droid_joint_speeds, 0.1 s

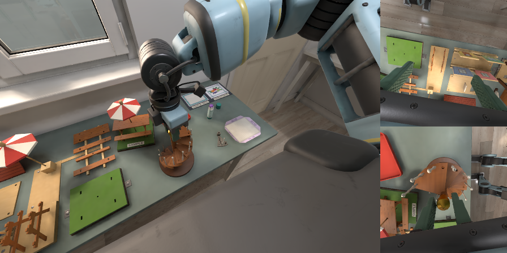R joints 144 26 -112 115 -71 72 161, 422 -86 193, 0 0 -100, -98 -17 0, 30. L joints 40 113 5 130 119 -89 38, 324 389 291, 0 0 -100, 0 100 0, 110. Torso joints 403. Base. Head -26 51. Camera 184 -33 521, 56 -27 -78, -43 -90 0

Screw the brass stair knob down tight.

[-0.01, -0.01, 0.00, -0.02, 0.00, 0.01, -0.04, 0.67, -0.01, 0.00, 0.00, -0.01, 0.00, 0.00, 0.00, 0.00, 0.000, 0.000, 0.000, 0.00, 0.00, 0.00]
